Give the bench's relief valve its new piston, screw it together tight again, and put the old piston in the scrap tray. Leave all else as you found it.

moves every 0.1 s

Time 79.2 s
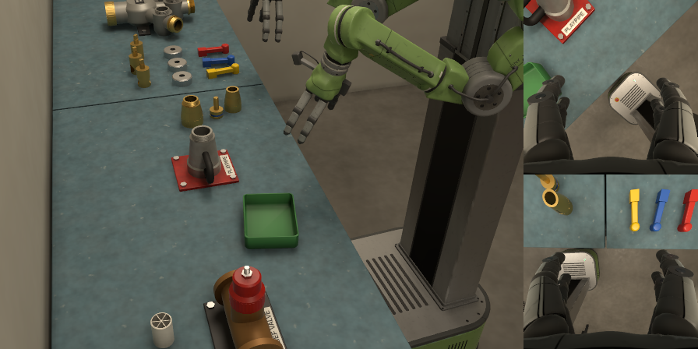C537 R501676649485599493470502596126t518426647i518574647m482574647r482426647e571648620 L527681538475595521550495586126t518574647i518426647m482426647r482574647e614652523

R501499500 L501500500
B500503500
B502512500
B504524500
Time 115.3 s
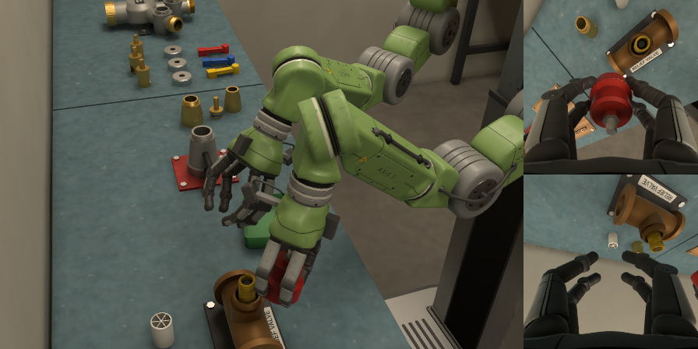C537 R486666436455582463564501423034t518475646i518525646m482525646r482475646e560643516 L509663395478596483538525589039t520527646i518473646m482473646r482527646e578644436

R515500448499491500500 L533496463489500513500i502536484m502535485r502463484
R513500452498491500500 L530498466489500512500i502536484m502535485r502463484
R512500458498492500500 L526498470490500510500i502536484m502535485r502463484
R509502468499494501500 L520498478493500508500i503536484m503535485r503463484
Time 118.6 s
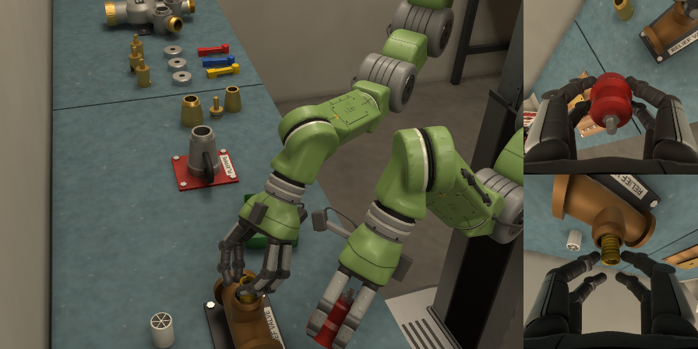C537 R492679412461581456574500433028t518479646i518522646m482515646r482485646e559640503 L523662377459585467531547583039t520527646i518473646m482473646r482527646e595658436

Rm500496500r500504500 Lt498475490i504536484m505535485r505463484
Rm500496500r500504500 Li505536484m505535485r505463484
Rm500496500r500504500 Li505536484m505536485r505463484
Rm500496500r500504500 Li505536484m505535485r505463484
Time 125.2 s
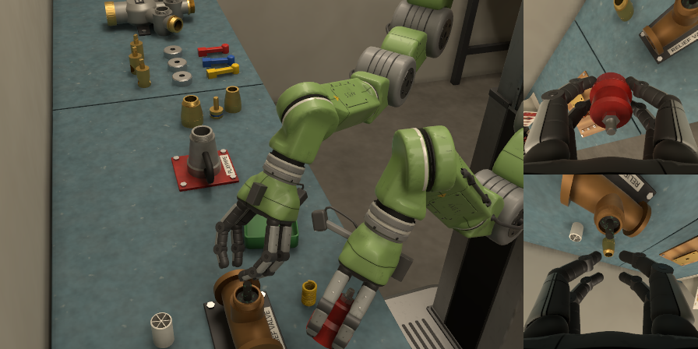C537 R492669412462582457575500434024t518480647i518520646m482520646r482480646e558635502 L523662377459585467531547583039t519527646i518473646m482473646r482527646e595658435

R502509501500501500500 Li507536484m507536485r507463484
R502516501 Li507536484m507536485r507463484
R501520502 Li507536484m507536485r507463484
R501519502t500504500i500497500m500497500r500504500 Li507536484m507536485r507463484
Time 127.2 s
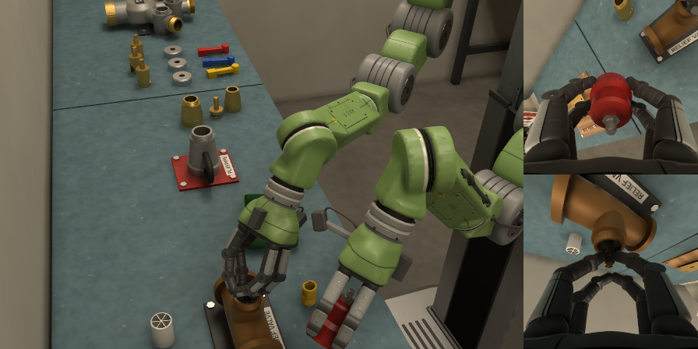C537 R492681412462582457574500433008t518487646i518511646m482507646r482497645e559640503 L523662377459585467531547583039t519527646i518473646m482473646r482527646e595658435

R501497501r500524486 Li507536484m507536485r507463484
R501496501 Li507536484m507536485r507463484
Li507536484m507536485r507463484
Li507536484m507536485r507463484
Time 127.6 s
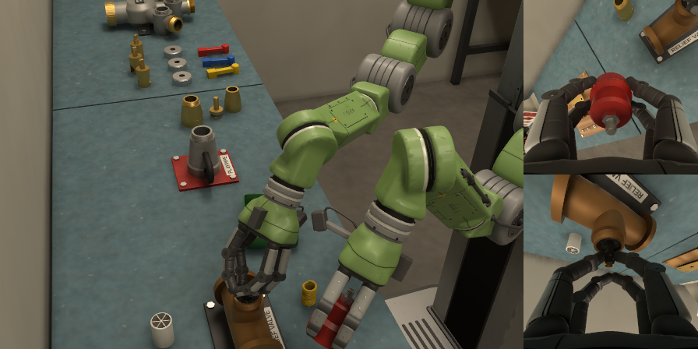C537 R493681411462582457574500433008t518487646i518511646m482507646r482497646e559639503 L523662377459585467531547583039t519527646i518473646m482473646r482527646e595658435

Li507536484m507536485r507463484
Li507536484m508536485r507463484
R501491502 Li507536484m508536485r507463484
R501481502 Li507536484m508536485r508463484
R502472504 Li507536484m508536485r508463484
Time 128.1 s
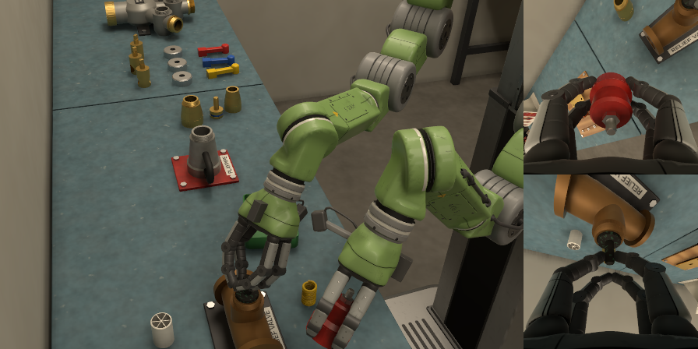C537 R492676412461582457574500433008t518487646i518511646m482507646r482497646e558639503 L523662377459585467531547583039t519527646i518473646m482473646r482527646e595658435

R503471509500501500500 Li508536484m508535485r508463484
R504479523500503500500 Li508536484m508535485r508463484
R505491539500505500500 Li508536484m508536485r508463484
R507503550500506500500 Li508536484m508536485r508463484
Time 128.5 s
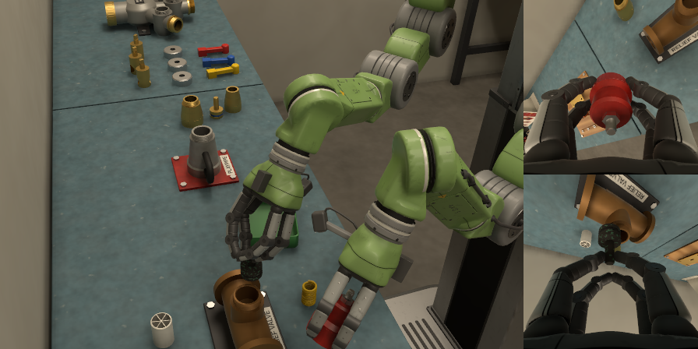C537 R494670422459582459571500430008t519487646i518511646m482507646r482497646e561640508 L523662377459585467531547583039t519527646i518473646m482473646r482527646e595658435

R508507554500506500500 Li508536484m508536485r508463484
R508509555501507500500 Li508536484m508535485r508463484
R508509555501507500500 Li508536484m508535485r508463484
R508510555501507499500 Li508536484m508536485r508463484
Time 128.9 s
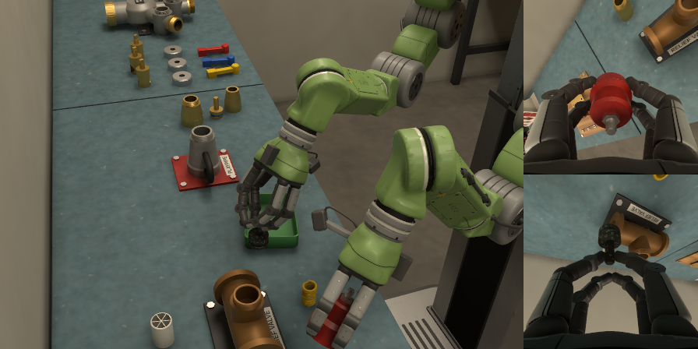C537 R497673444456582463565500424008t519487646i518511646m482507646r482497646e568648523 L523662377459585467531547583039t519527646i518473646m482473646r482527646e595658435

R508510555500507499500 Li508536484m508536485r508463484
R508509555500507500500e523510535 Li508536484m508536485r508463484
R508510555501507500500e525508534 Li508536484m508535485r508463484
R508510554501507500500e525506533 Li508536484m508535485r508463484
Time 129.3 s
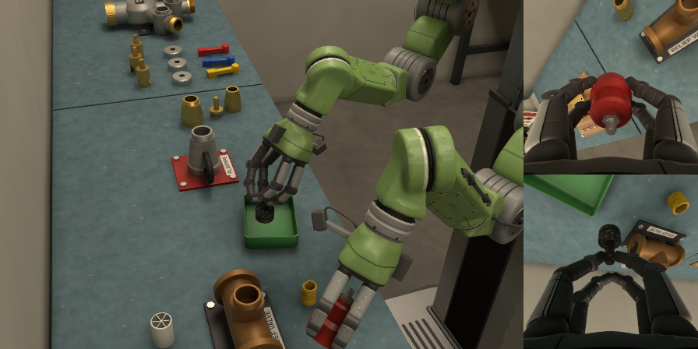C537 R499677463453582466558500419008t519487646i518511646m482507646r482497646e578653538 L523662377459585467531547583039t519527646i518473646m482473646r482527646e595658435

R508512554501507500500e526507531 Li508536484m508536485r508463484
R507515548500507500500e525506527 Li508536484m508536485r508463484
R506521538500506500500e522506522 Li508536484m508535485r508463484
R504523524e516504514 Li508536484m508535485r508463484
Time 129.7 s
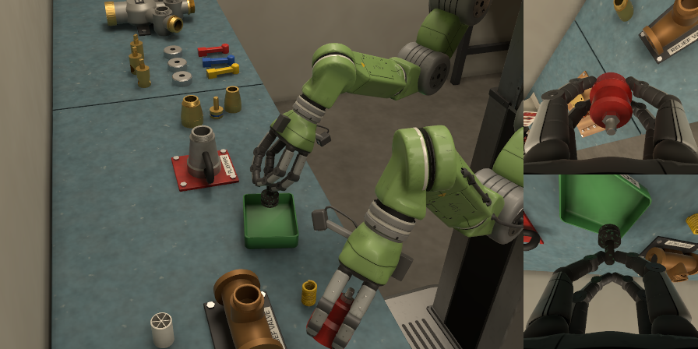C537 R502684483450582471550500414008t519487646i518511646m482507646r482497646e588656549 L523662377459585467531547583039t519527646i518473646m482473646r482527646e595658435

R502521513 Li508536484m508536485r508463484
R501512505501501500500 Li508536484m508536485r508463484
R501505502 Li508536484m508535485r508463484
Li508536484m508535485r508463484
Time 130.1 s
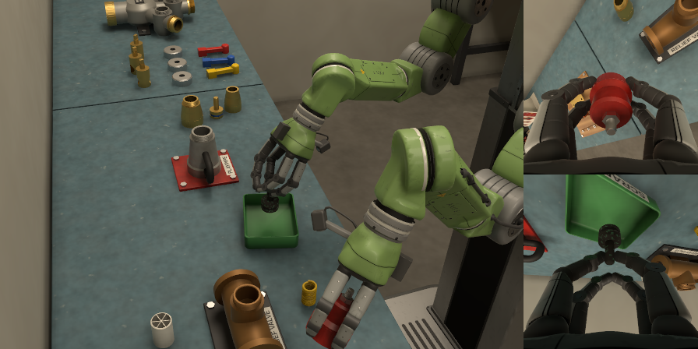C537 R502689485450582472549500413008t519487646i518511646m482507646r482497646e591657551 L523662377459585467531547583039t519527646i518473646m482473646r482527646e595658435

Li508536484m508535485r508463484
Li508536484m508536485r508463484
Li508536484m508536485r508463484
R501500501 Li508536484m508535485r508463484
R501501501 Li508536484m508535485r508463484
Li508536484m508535485r508463484
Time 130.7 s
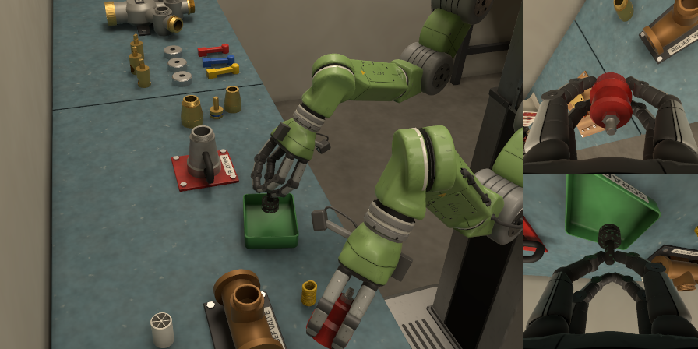C537 R502690485450582472549500413008t519487646i518511646m482507646r482497646e591657551 L523662377459585467531547583039t519527646i518473646m482473646r482527646e595658435

Li508536484m508536485r508463484
Li508536484m508536485r508463484
Li508536483m508535484r508463483
R501502501 Li508536483m508535484r508463483
R501511501 Li508536484m508535485r508463484
R501519502 Li508536484m508535485r508463484
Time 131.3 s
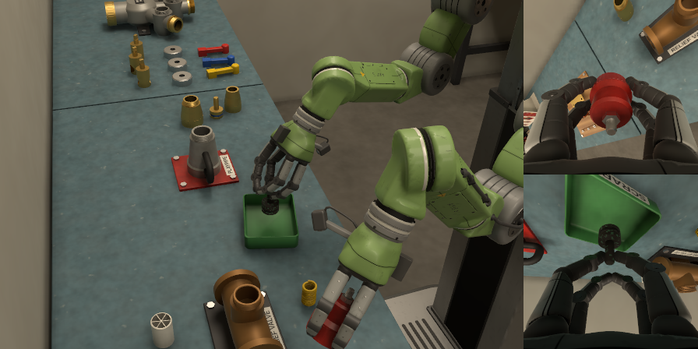C537 R502692485450582472549500413008t519487646i518511646m482507646r482497646e591657552 L523662377459585467531547583039t519527646i518473646m482473646r482527646e595658435

R501521502 Li508536484m508535485r508463484
R501518502 Li508536484m508535485r508463484
R501514501 Li508536484m508535485r508463484
R501511501t500512495i500483493m500484492r500516492 Li508536484m508535485r508463484
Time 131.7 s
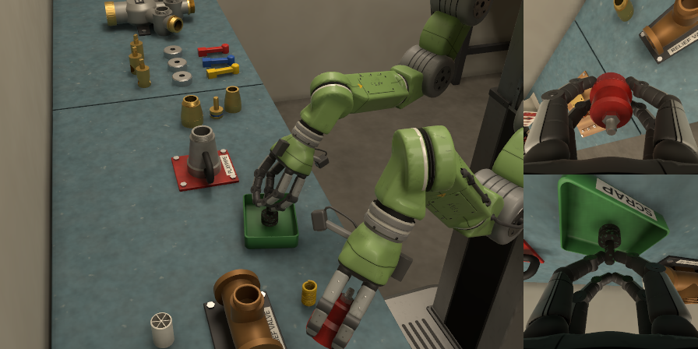C537 R502700486450582472549500413008t519487646i518511646m482507646r482497646e592659552 L523662377459585467531547583039t519527646i518473646m482473646r482527646e595658435

R501506501t500503499i500496499m500496499r500504499 Li508536484m509535485r508463484
R501502501t500499500i500501500m500501500r500499500 Li508536484m509535485r508463484
Rt500499500m500501500 Li508536484m509535485r508463484
Rt500498499i500501499m500501499r500499499 Li508536484m509535485r508463484
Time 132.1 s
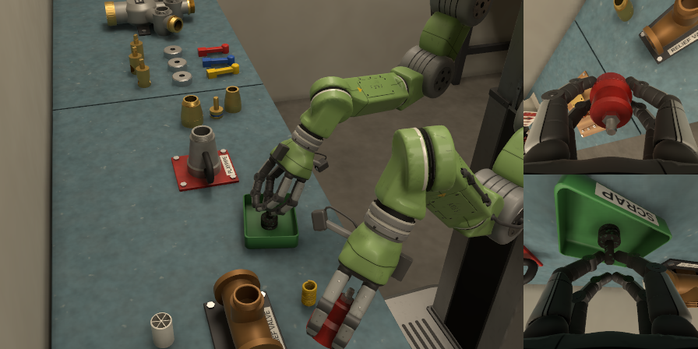C537 R502701486450582472549500413012t519485647i518513647m482509647r482495646e592659553 L523662377459585467531547583039t519527646i518473646m482473646r482527646e595658435

Rt500498499i500502499m500502499r500498499 Li508536484m509535485r508463484
Rt500494500i500507500m500509500r500491500 Li508536484m509535485r508463484
Rt500491501i500507501m500511501r500486501 Li508536484m509535485r508463484
Rt500494501i500506501 Li508536484m509535485r508463484
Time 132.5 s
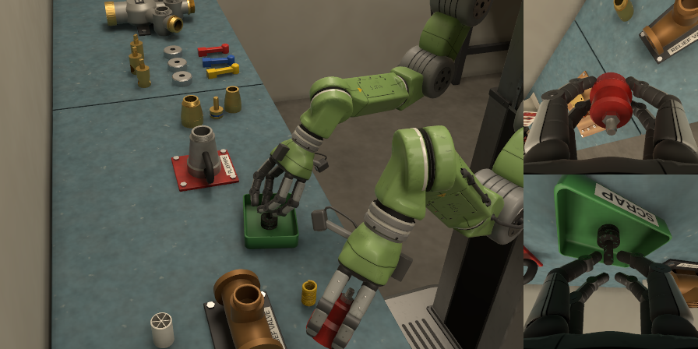C537 R502702486450582472549500413023t519479646i518518646m482516646r482487646e592659553 L523662377459585467531547583039t519527646i518473646m482473646r482527646e595658435

Rt500499500m500505500 Li508536484m509535485r508463484
R501496501t500503500r500496500 Li508536484m509535485r508463484
R501487501r500498500 Li508536484m509535485r509463484
R500476503m500501500 Li508536484m509535485r509463484
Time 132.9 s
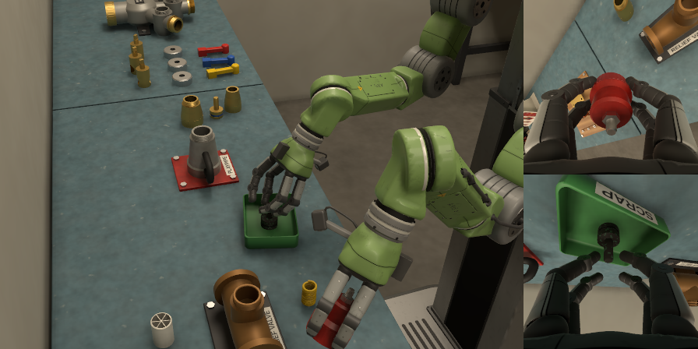C537 R502700486450582472549500413026t519479647i518520647m482520646r482479647e592659552 L523662377459585467531547583039t519527646i518473646m482473646r482527646e595658435

R498466508 Li508536484m509535485r509463484
R494464518500501499500t500501500i500498500m500499500r500502500 Li508536484m509535485r509463484
R487472532500502498500t500505498i500493498m500493498r500507498 Li508536484m509535485r509463484
R482482544501502498500t500501500i500499500m500499500r500501500 Li508536484m509535485r509463484
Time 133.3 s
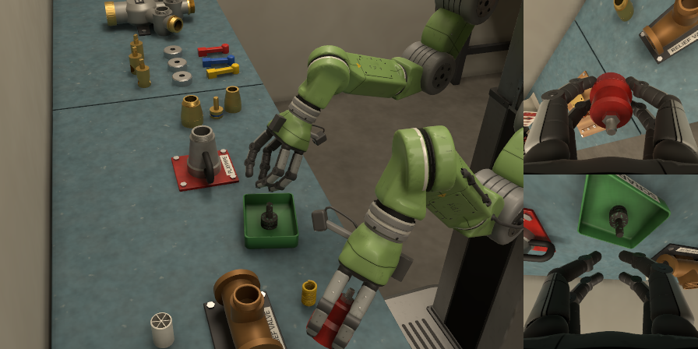C537 R499687493451583472548500412022t519481646i518518646m482519646r482481646e592656552 L523662377459585467531547583039t519527646i518473646m482473646r482527646e595658435

R480487551501502498500 Li509536484m509535485r509463484
R480490553502503498500 Li509536484m509535485r509463484
R480493553502503497500 Li509536484m509535485r509463484
R481494552502503497500 Li509536484m509535485r509463484
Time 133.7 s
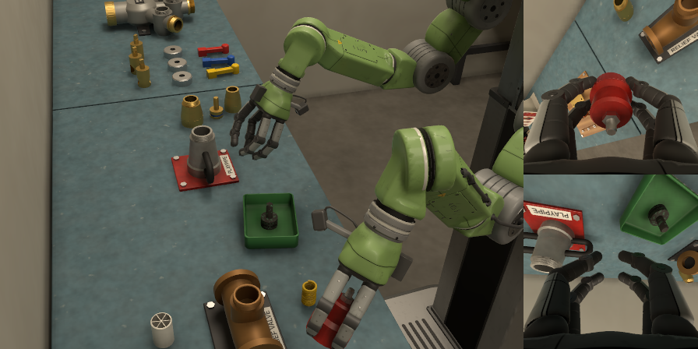C537 R491683513453585475546499411022t519481647i518519647m482519646r482481647e590655550 L523662377459585467531547583039t519527646i518473646m482473646r482527646e595658435

R481495553501503498500 Li509536484m509535485r509463484
R482496554502503498500 Li509536484m509535485r509463484
R483498554502503498500 Li509536484m509535485r509463484
R483499554502503497500 Li509536484m509535485r509463484
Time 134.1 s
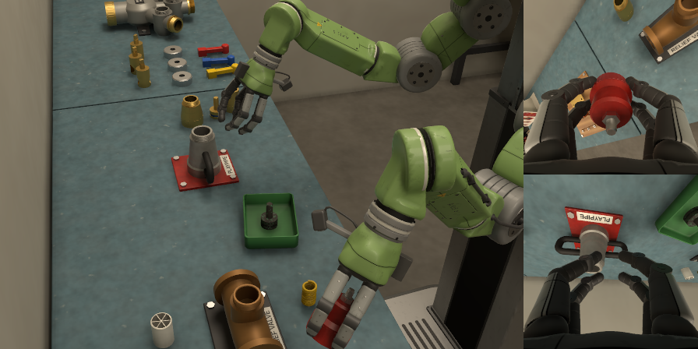C537 R483681535455587478543499410022t519481647i518519647m482519646r482481647e584654550 L523662377459585467531547583039t519527646i518473646m482473646r482527646e595658435

R484501554502503497500 Li509536484m509535485r509463484
R485502554502503498500 Li509536484m509535485r509463484
R486504555502503498500 Li509536484m509535485r509463484
R486504554502503498500 Li509536484m509535485r509463484
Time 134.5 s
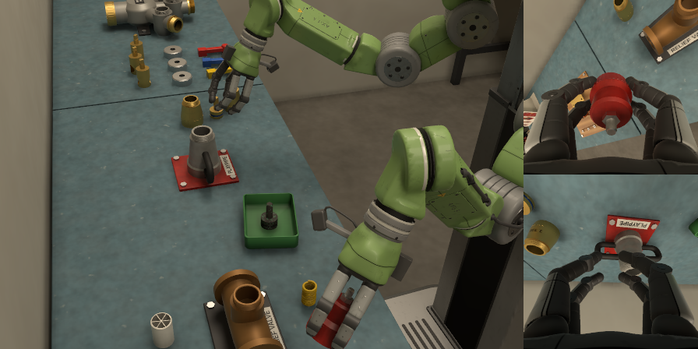C537 R477682554457588481540499408022t519481647i518519647m482519646r482481647e574652553 L523662377459585467531547583039t519527646i518473646m482473646r482527646e595658435

R486504555502503497500 Li509536484m509535485r509463484
R487505554502503498500 Li509536484m509535485r509463484
R488508552501503498500 Li509536484m509535485r509463484
R488510548501503498500 Li509536484m509535485r509463484
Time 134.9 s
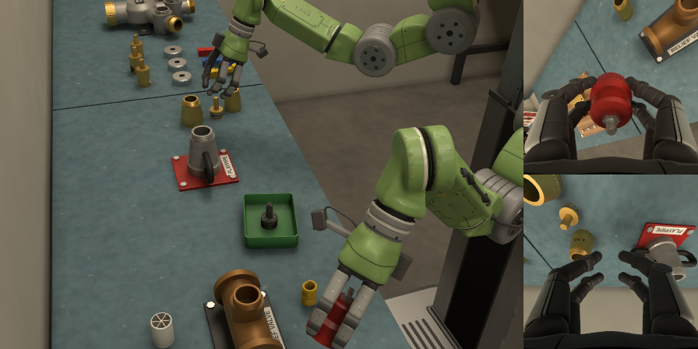C537 R471685577460590483536499407022t519481647i518519647m482519646r482481647e564650561 L523662377459585467531547583039t519527646i518473646m482473646r482527646e595658435

R489511543502503498500 Li509536484m509535485r509463484
R491512536 Li509536484m509535485r509463484
R494510527502502499500 Li509536484m509535485r509463484
R497507518 Li509536484m509535485r509463484
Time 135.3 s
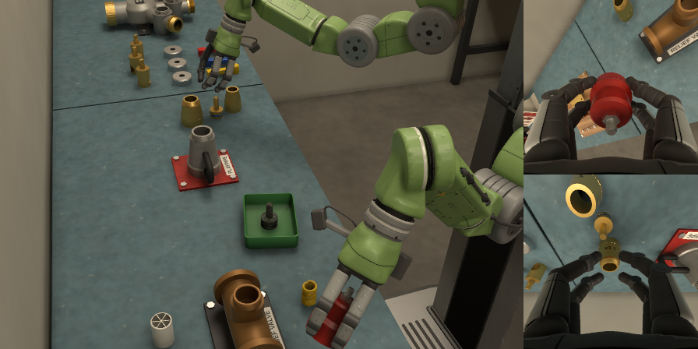C537 R467690594462591485534499406022t519481647i518519647m482519646r482481647e557648567 L523662377459585467531547583039t519527646i518473646m482473646r482527646e595658435

R499503509 Li509536484m509535485r509463484
Li509536484m509535485r509463484
Li509536484m509535485r509463484
Li509536484m509535485r509463484
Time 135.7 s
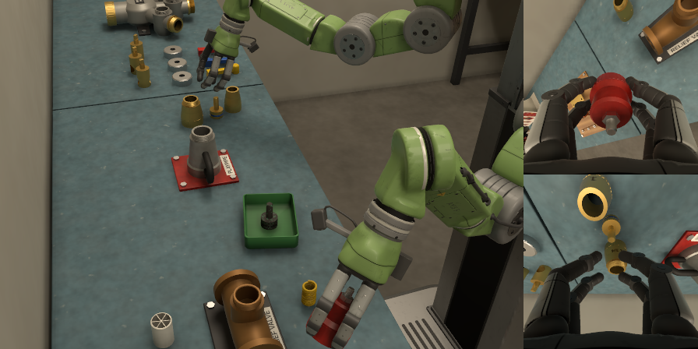C537 R466691597462592487533500405022t519481647i518519647m482519646r482481647e556647568 L523662377459585467531547583039t519527646i518473646m482473646r482527646e595658435

Li509536484m509535485r509463484
Li509536484m509535485r509463484
R501499499 Li509536484m509535485r509463484
Li509536484m509535485r509463484
Li509536484m509535485r509463484
Li509536484m509535485r509463484
Li509536484m509535485r509463484
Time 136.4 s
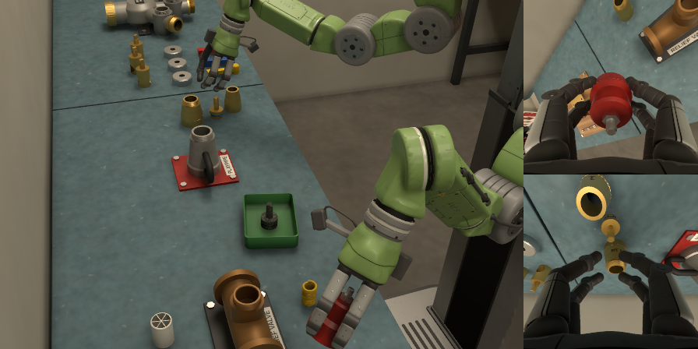C537 R466691597462592487533500405022t519481647i518519647m482519646r482481647e556648568 L523662377459585467531547583039t519527646i518473646m482473646r482527646e595658435

R501500500 Li509536484m509535485r509463484
R502505499 Li509536484m509535485r509463484
R503513499 Li509536484m509535485r509463484
R503519498 Li509536484m509535485r509463484
